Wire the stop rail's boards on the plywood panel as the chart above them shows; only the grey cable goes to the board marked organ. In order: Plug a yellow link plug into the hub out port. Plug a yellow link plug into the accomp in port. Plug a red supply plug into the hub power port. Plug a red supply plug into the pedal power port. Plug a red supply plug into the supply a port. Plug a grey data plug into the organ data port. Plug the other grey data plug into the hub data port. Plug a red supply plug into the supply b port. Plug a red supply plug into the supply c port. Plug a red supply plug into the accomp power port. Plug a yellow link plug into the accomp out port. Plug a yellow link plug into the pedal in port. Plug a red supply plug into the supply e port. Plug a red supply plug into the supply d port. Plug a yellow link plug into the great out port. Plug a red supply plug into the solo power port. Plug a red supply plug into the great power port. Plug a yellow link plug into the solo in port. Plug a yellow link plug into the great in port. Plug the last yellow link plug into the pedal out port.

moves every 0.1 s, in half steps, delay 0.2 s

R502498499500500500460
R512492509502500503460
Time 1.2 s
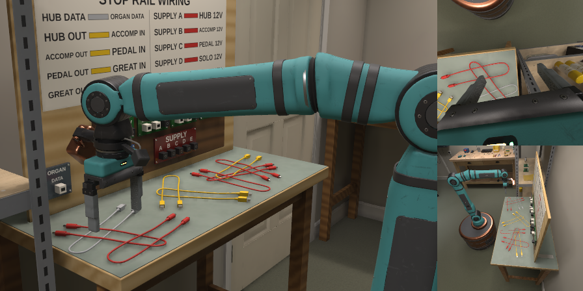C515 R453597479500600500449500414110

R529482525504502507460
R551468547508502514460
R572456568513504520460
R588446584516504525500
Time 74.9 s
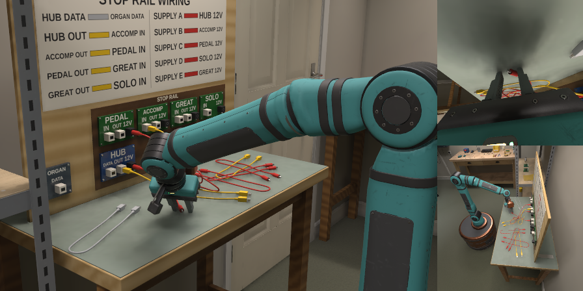C515 R480623553514579560403500523031

R484442500506496499500
R454422499512494497500
R421420498514494497500
R389432498518492496500
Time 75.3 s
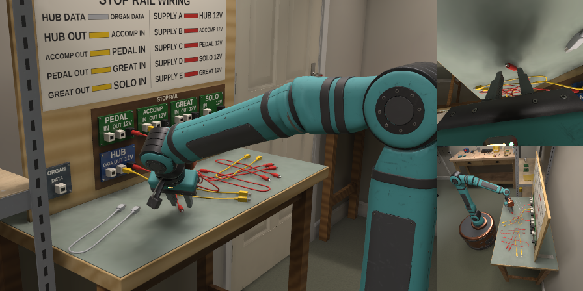C515 R479618554514578561403500522031

R369454500518492496500
R357474501518490496500
R362494502518492499500
R376510502516492499500
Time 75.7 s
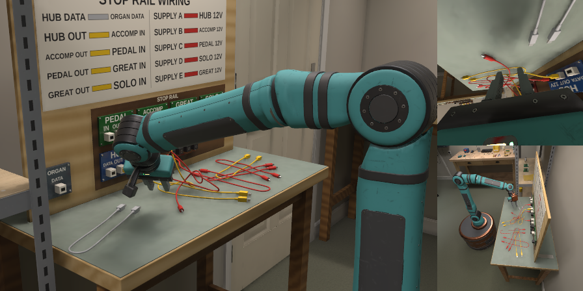C515 R462608554513572568402500519031

R399522505514494500500
R426526506510494500500
R452522505
R474512502
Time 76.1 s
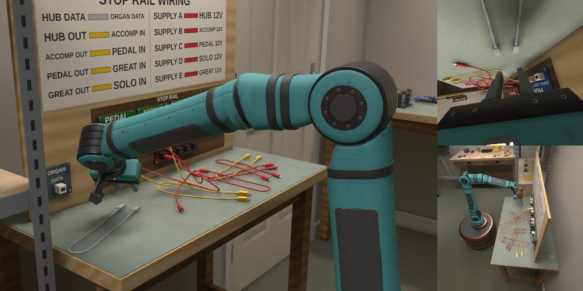C515 R444610554511566574401500515031

hold
hold
hold
hold
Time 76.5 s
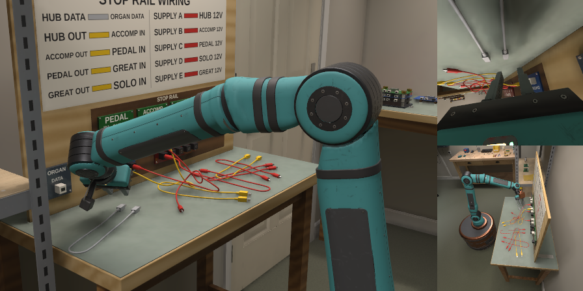C515 R439612555510565576401500514031

R502498500
hold
R504500501
hold
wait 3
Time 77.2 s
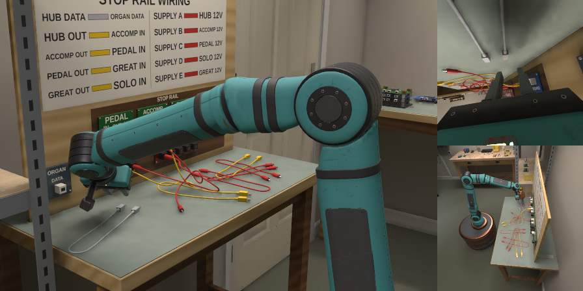C515 R439612555510565576401500513031

R502512500502498500500
R502528500
R504544499500496500500
R504552499500496500500
R504546499
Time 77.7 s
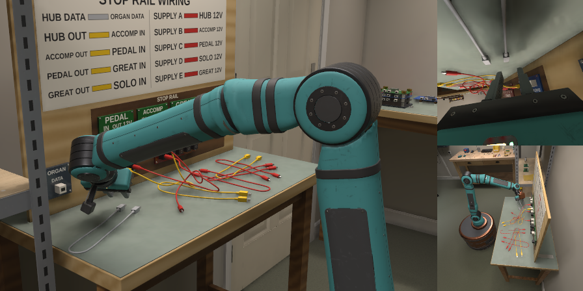C515 R439615555510564576401500513031

R502534500
R502520498
hold
hold
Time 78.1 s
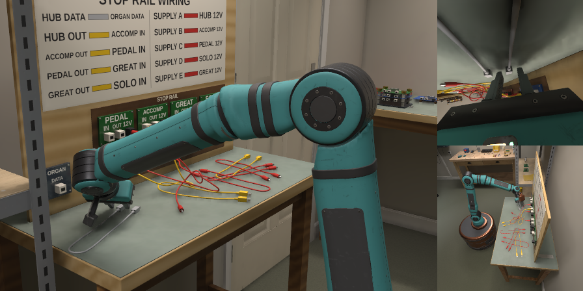C515 R439622555508564576401500511031

hold
R502498500500500500469
hold
hold
hold
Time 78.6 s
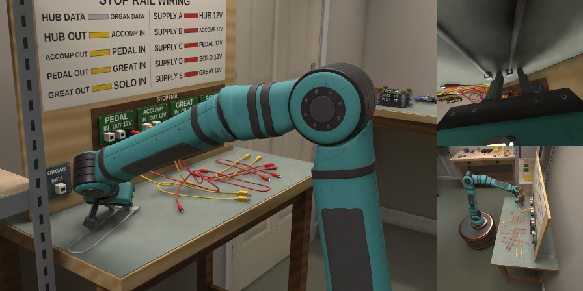C515 R439623555508564576401500511023

R500496498500498500500
R502484496500494500500
R503468494500488500500
R509454485502476500500
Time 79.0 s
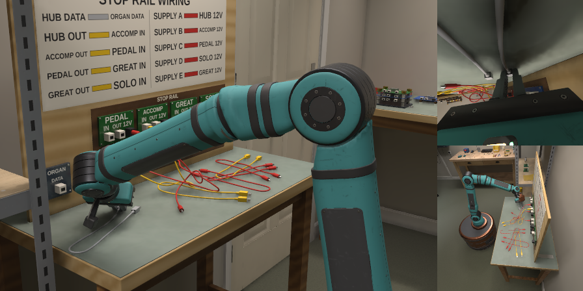C515 R439623555508564576401500511012

R510446479502466500500
R510444469502454502500
R506444462502450502500
R494448456502446502500
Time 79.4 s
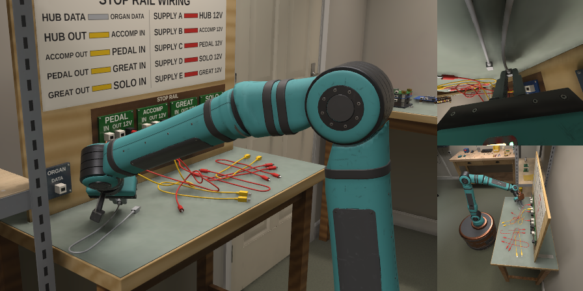C515 R440616553499564577400500498012

R480454451504446502500
R465462449504444501500
R454468448503444503500
R446476449501444503500
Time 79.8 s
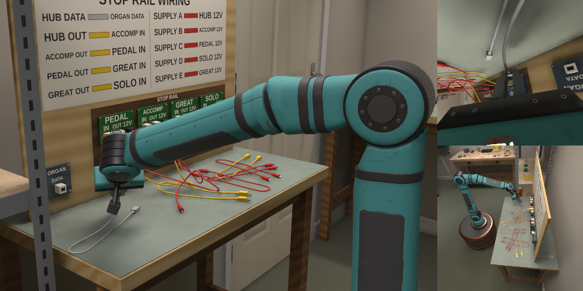C515 R439609547477562575404500471012

R439480454501444503500
R432488462501444503500
R430492473502446504500
R435498484502450504500
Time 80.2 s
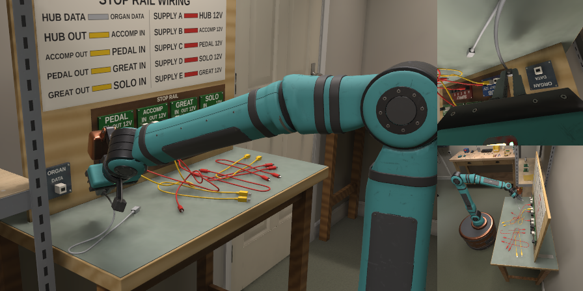C515 R430606539456562565417500444012

R440504496502458504500
R448508505501468501500
R457508512501480501500
R472504510
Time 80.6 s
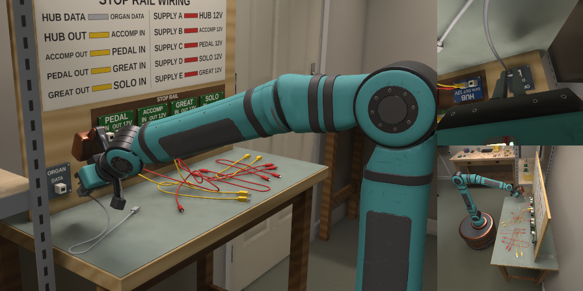C515 R420606537440560552434500425012

hold
hold
hold
hold
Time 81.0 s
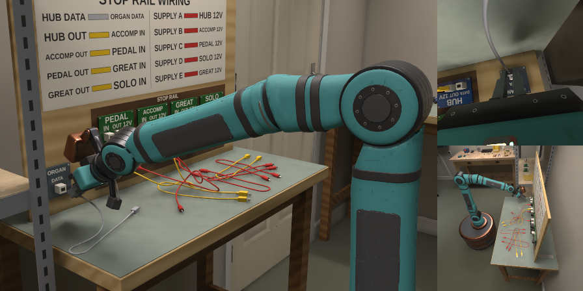C515 R415607538436560549439500421012

R502500499505502506500
R500500500510502513500
R502500499512504516500
R500498497511502514500
R500498497510502513500
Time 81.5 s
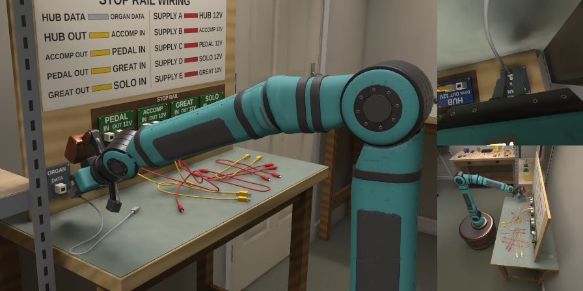C515 R415607538435556551439500421012

R499498498510502513500
R500500500510502513500
R500500497509502511500
hold
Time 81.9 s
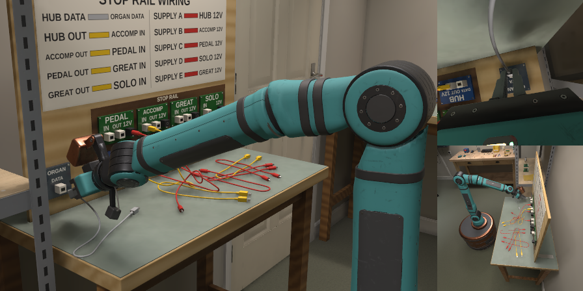C515 R415607538432549555437500422012

R500496497502500506500
hold
R502498499501500502500
hold
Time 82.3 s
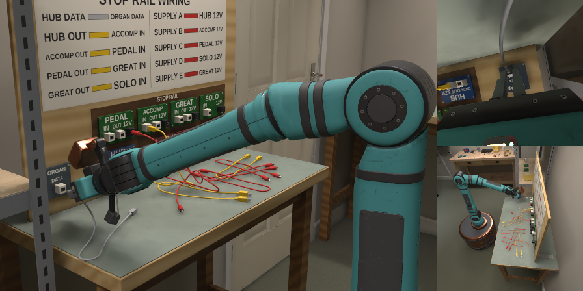C515 R415607538430544556437500422012

hold
hold
hold
R491496508
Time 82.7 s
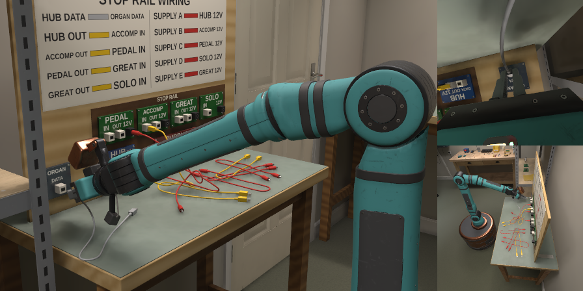C515 R415607538430544557437500422012

R481496515
R475498520
R477498519
R481494515
R484496513
